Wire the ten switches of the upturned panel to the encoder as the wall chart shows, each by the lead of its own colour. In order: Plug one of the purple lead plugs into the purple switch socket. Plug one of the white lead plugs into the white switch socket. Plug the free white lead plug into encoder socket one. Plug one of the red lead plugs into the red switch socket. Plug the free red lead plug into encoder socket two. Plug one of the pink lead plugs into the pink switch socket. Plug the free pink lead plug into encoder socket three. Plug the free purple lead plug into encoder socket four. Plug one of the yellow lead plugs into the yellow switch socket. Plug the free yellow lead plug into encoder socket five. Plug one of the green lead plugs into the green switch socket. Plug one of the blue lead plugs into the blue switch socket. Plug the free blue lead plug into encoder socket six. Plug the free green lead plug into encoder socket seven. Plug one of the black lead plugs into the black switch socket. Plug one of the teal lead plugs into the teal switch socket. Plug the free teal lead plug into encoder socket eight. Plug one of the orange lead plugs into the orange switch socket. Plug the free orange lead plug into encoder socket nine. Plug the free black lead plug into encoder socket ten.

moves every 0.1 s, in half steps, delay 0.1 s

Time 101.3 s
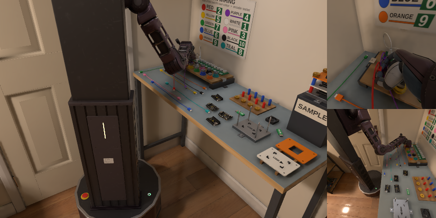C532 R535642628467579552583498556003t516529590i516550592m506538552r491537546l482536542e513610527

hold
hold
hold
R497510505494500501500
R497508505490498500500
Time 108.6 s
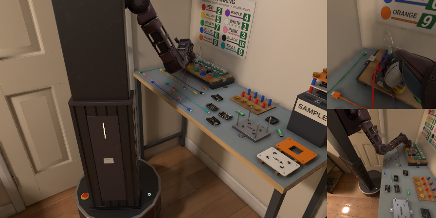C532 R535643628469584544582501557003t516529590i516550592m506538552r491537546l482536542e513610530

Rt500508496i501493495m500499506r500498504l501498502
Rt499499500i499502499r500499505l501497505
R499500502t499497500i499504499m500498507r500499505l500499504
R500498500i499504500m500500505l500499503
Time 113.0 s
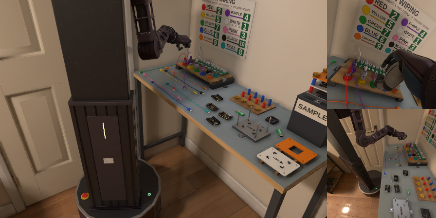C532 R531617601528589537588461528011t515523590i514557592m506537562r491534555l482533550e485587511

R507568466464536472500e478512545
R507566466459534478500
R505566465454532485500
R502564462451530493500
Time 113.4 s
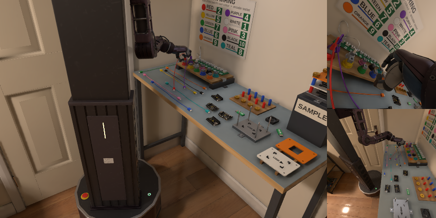C532 R534631592549587504585451518011t515523590i514557592m506537562r491534555l482533550e480589519

R500560458450526499500e472506561
R492556453447520509500e471504551
R480550449447516516500
R470540445448510522500
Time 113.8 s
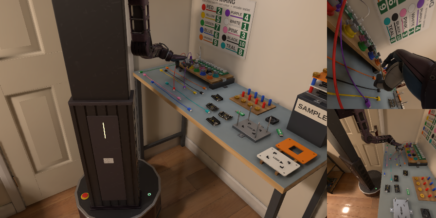C532 R533643582546582466589459520011t515523590i514557592m506537562r491534555l482533550e475590530

R464534443450506526500e472500512
R457528440454502531500e457498506
R452522444458498529500e451496500
R451518448464496526500e459496493
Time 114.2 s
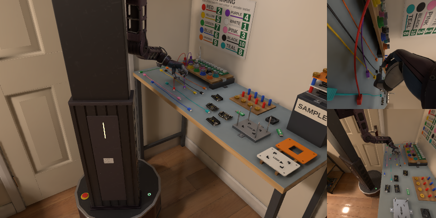C532 R526650569530572438595484527011t515523590i514557592m506537562r491534555l482533550e469590533

R456516454472496519500e468498490
R465518463485498511500
R474520474
R485514487
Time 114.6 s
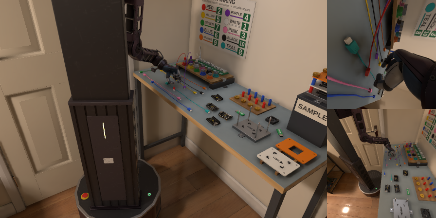C532 R517653560523564427595500531011t515523590i514557592m506537562r491534555l482533550e462590531

R491506496
hold
hold
hold
R500510500
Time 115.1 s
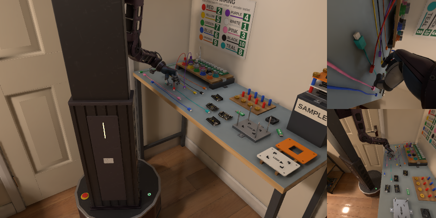C532 R516655559523565427595500531011t515523590i514557592m506537562r491534555l482533550e461590530

R500522500498500499500e520502509
R499526502e526502511
R499522502e520502509
R494514498
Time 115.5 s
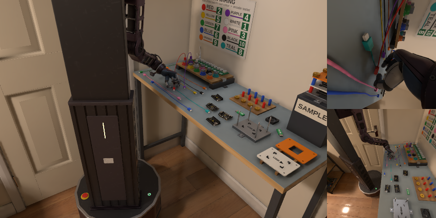C532 R516659559524564427595500531011t515523590i514557592m506537562r491534555l482533550e464590532

R488506496
R482500495
R482500495
R485500494
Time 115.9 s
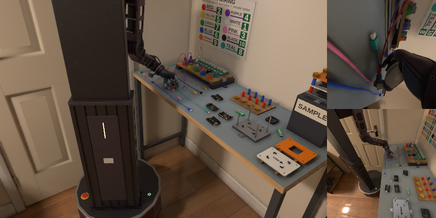C532 R514660559524564427595500531011t515523590i514557592m506537562r491534555l482533550e464590532

R488502496
R493504500
R497506500
hold
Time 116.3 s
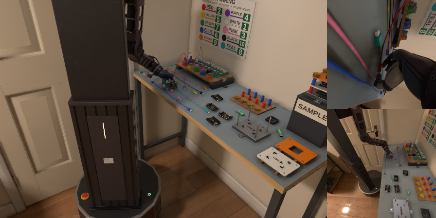C532 R512661558523564427595500531011t515523590i514557592m506537562r491534555l482533550e463590531

R500502500
hold
Rt500505500i501495500
R497500500
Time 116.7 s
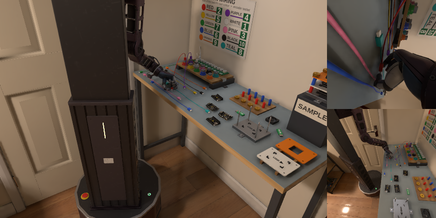C532 R512661558523564427595500531011t515523590i514557592m506537562r491534555l482533550e464590532

Ri501495500
Ri500495500
Ri500495500
Rt500499499i500497498
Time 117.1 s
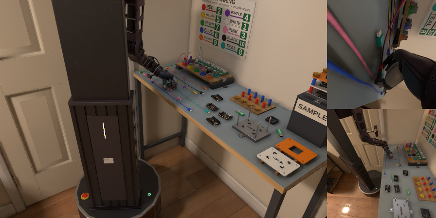C532 R512661558524564427595500531004t515527591i515551592m506537562r491534555l482533550e464590532

Rt500504497i501494496m500500498r500500498l500501498
Rt501510494i502490493m500500497l501500498
Rt501511494i502490494r500500497
Rt502513494i502489495m500500497l501500498
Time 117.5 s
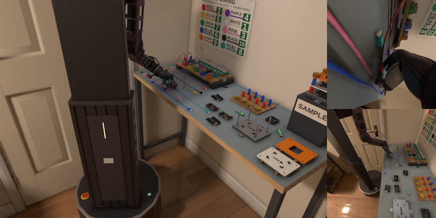C532 R512661558523564427595500531002t514528589i516547589m506537560r491534554l482533548e464590532

Rm500500497r500500498
Rr500500498l500500498
Rt501511495m500500497r500500498l500500498
R499498502t501507497i500493497r500500498
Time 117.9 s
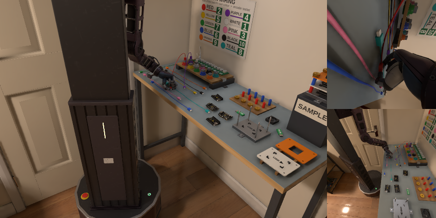C532 R512661558523564427595500531001t514529589i517547590m506537557r492534551l482533546e464590532

R504484508504500501500m500500498r500500498l500500498
R512468514512500501500m500500498r500501498
R527456524520500502500r500501498l500501498e506500470
R542450537528500502500e527502472
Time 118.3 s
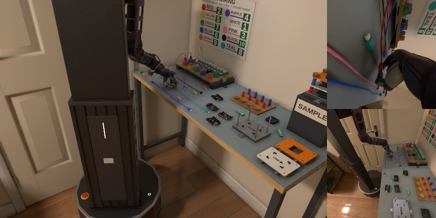C532 R514657560523568430595499530001t514528589i516547591m506537554r492534549l482533544e463590530

R561444556535498503500t501508497m500501499r500501499e550504481
R573442566539498503500e564502489
R579440575540496502500e557502503
R582434575542496503500e547500514
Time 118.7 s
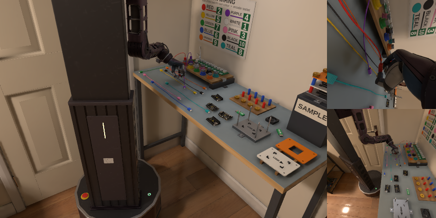C532 R527647572522584450595494531002t514528590i516547591m506538553r492535548l482534543e471590525

R578428573542494503500r500501499l500501500
R578420570543492506500
R571412565543488506500e565492502
R566404559542486510500t502509496i502492496e571488496
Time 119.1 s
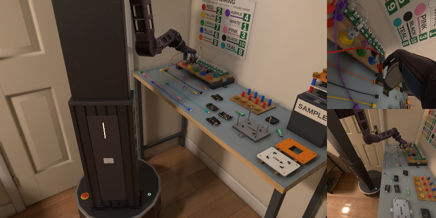C532 R543632588520595477594488532002t514528590i516547591m506538553r492536547l482535543e481590528

R560402557541484514500t502510495i502491495e572486502
R555408561542482520500t502512494i502489494
R548428568544482524500
R543452577544482528500t502513494i501488493
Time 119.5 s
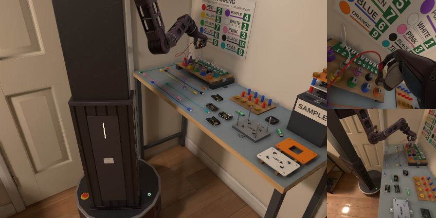C532 R555614601510599507591488539001t514529589i516547591m506538553r492536547l482535543e495587529

R542486586542486530500t503515493i503486492
R540512592540488531500t503517491i503485491
R534530590536492528500i503485490
R527538580531494522500
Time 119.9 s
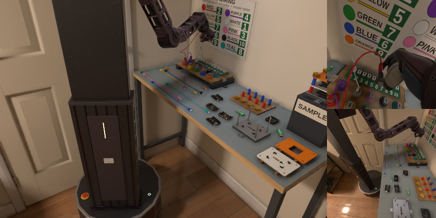C532 R563611619488593535589495546001t514529590i516547591m506538553r492536547l482535543e506583538

R515542565524496517500
R509542553520498514500
R501538537513500509500
R495534528507500505500
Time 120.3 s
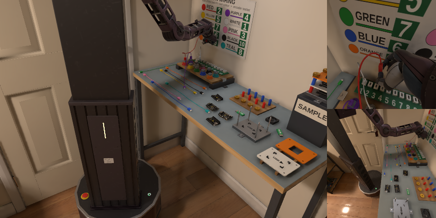C532 R567619633476584549588498547000t513529589i516547591m506538553r492536547l482535543e511578549

R492522514
Rt503513494i502488493m500500499
Rt503508497i501492496r499501499l500500499
Rt503507497i501493497
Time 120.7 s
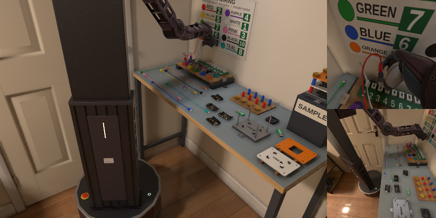C532 R566622635475583550588498547001t513529590i516547591m506538553r492536547l482535543e512577553

Ri501493496
hold
R497500500
R497508500e503506502
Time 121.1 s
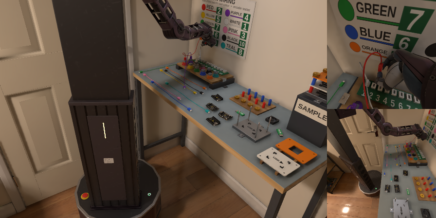C532 R566622635475583550588498547002t515528590i515547591m506538552r491537546l481535542e512577553

R497522500e502520501
R498538499e502536501
R498550499e503542502
R498552499e503542502
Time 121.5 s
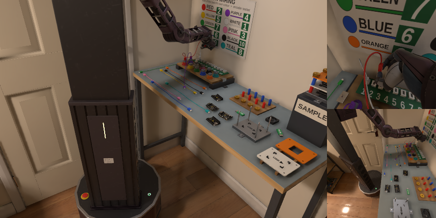C532 R566628635475583550588498547001t515528590i515547591m506538552r491537546l481535542e512580553

R498546499e503542502
R497542500e502542501
R497540500e502542501
R498536499e500542500
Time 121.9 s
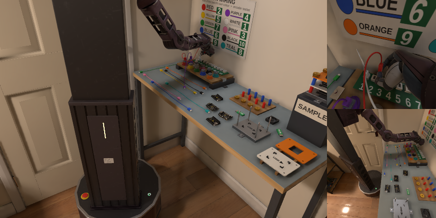C532 R566638635475583550588498548001t515528590i515547591m506538552r491537546l481535542e512589553

R498524499e501540498
hold
hold
hold
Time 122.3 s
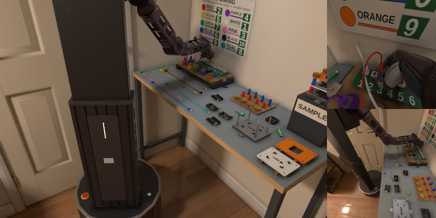C532 R566642635475583550588498547001t515528590i515547591m506538552r491537546l481535542e512597553

hold
hold
R501486491499502492500
R504474481495506482500
R508464461491510471500
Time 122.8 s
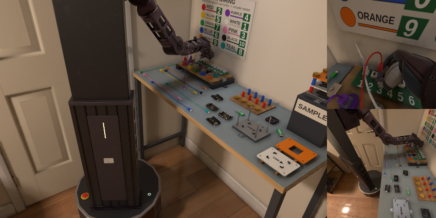C532 R566642635477583550588497547001t515528590i515547591m506538552r491537546l481535542e511597552

R513458443488514462500t500509495i502492495r500500501l500500501
R517454424485518455500t500511494i502490494m500500501
R517454407483520451500t501513493i503488493
R510458392479522451500t502514493i501487492
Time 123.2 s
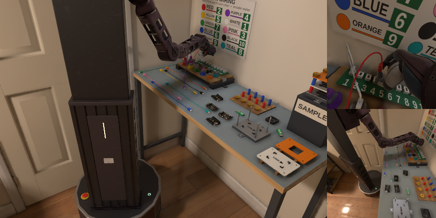C532 R570634624502590544589479540001t514529590i517547591m506538552r491537547l481535543e505603544

R496468384474522454500t504515492i502485491
R474484381464518460500t504517490i504484489l501500500
R453502379456514469500
R439520393448508483500e451506424
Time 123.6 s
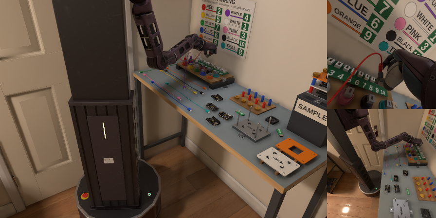C532 R571627601535590525584458534001t514529589i516547591m506538553r491537547l481535543e491608532

R433534411443504494500t503517491e490494417
R434544427440502502500e518486427
R441550441441502504500e512490459
R450554450441504504500e490500493
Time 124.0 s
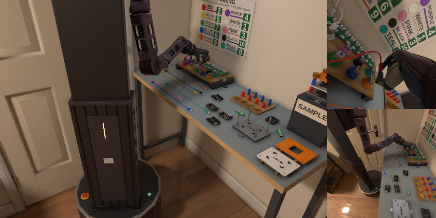C532 R559633581543590490582466545000t514529589i516547591m506538553r491537547l482535543e486608516

R455560456441504504500e477506515
R464566465443506504500
R474572472447504502500t503515492i503486491r500500499e479508537
R483572478458504500500t502512494i502488493m500500499e478510541
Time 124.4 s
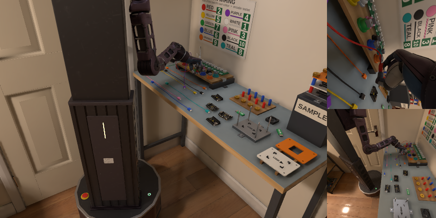C532 R550644570540580454584488552000t514529589i516547591m506538553r491537547l482535543e483608517

R488570486470502501500t503514492i503487491e485508536
R493560493483502500500t503516491i503485490
R497546498i503484489
R498526499t503517491
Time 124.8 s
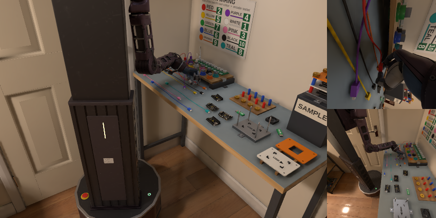C532 R548658566539567437585500552000t514529589i516547591m506538552r491536547l482535543e480610524

R497510500t503512494i503488493
Rt502508497i501493496l500500499
Rt502507497
hold
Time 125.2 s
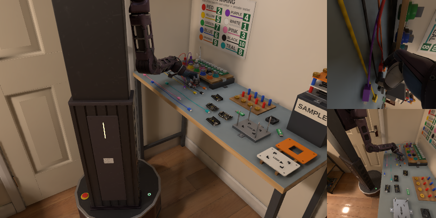C532 R548661566539567436586500552001t514529590i515547591m506538552r491536547l482535543e480610525

Rt501504498i501496498l500500501
Rt500501500i500499500l500500501
Rt500498500i500502500
Rt500496500i500504500
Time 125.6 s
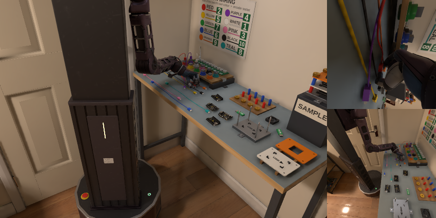C532 R548661566539567436586500552002t514528590i515548592m506538552r491536546l481535543e480610525

Rt500493499i499508499m500499503r500500501l501499502
Rt500493500i499508499m500499505r500498505
Rt500498500i499505500r500499504l501498504
Rt500501501m500500505r500498505l500499502
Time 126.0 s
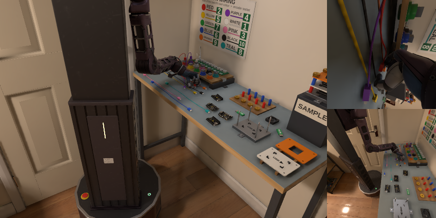C532 R548661566539567436586500552012t514522590i515555591m506537555r491536548l482534544e480610525

R499496502m499500505r500500503l501498503
R498490503500498500500m499500505l501499502
R497484505r500500502l501499502
R495480504
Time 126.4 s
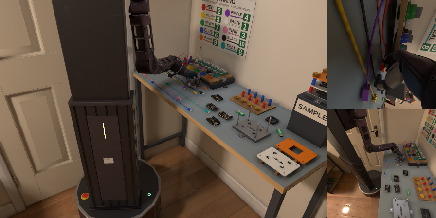C532 R548660566539567437585500552012t514522591i514557591m505536561r491535553l482532548e480610524

R495476504l500500501
R495474507r500500501
R497478505
Rl500501501
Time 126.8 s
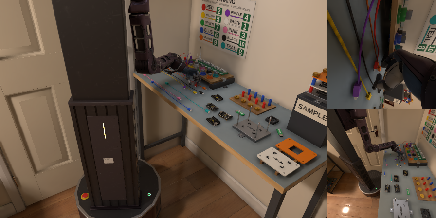C532 R547656567539567437585500553011t514523591i514557591m505536562r491534554l482532549e480610524

R497496500r500499501
hold
hold
hold
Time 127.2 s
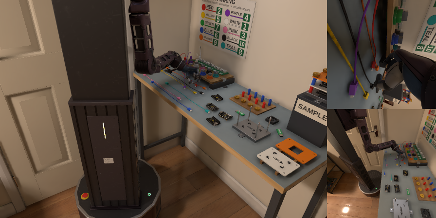C532 R547655567539567437585500553011t514523591i514557591m505536562r491534555l482533550e479610524

hold
hold
hold
hold
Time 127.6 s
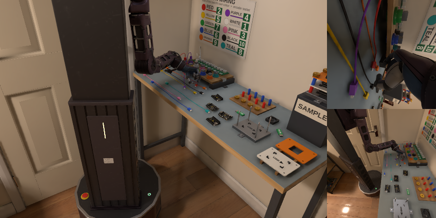C532 R547655567539567437585500552011t514523591i514557591m505536562r491533556l482533550e479610524

hold
hold
hold
hold
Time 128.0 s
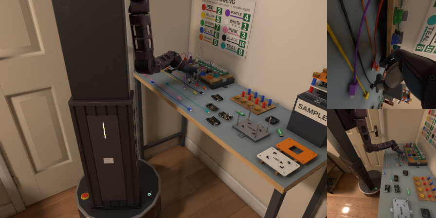C532 R547655567539567437585500552011t514523591i514557591m505536562r491533556l482533550e479610524

hold
hold
hold
R504508512498512499500e495502538
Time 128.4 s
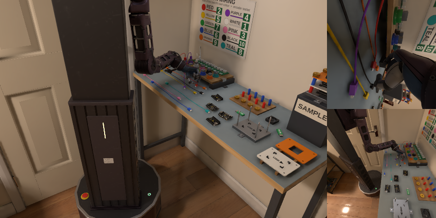C532 R547655567539567437585500552011t514523591i514557591m505536562r491533556l482533550e479610524

R507516522495522497500e492502573
R502522521494522498500e492500573
R499522512496516499500e494498550
R499518502e494498530
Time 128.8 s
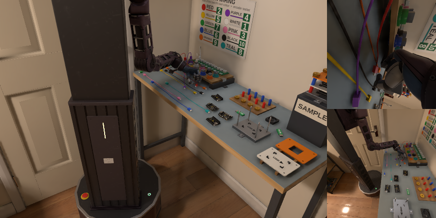C532 R548657570532565431590500543011t514523591i514557591m505536562r491533556l482533550e478610534

R498514499e491500516
R492510497
R487506498
R485500497
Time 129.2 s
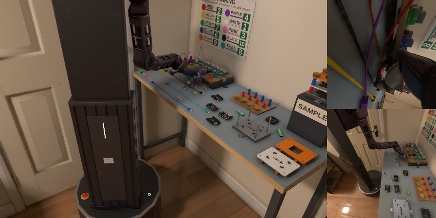C532 R547661570530564430592501539011t514523591i514557591m505536562r491533556l482533550e477610538

R488498496
hold
R499500502
hold
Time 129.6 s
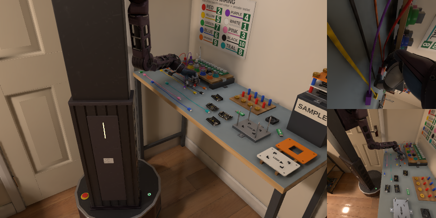C532 R545661570530564430592501540011t514523591i514557591m505536562r491533556l482533550e475610537

hold
hold
R500498500501516498500
R503498500503532500500e505492552
